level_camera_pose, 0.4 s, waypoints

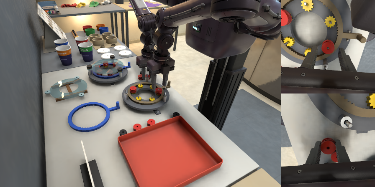R 41 489 831, 0 100 0, -90 0 -43, 31. L 89 434 666, 0 100 0, 90 0 44, 46. Base. Camera 519, 1 59 81, 100 -1 0
R510622458500600500410500457031 L522609417500600500590500544046 B500500500

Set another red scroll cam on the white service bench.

R510624458500600500410500457016 L522611416
